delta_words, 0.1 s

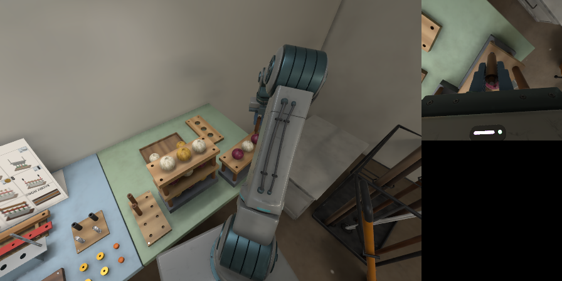R 225 562 646, 0 100 0, 99 0 -15, 18. Base. Camera 771, 0 73 68, 100 0 0

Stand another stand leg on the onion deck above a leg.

R down 5 close 9
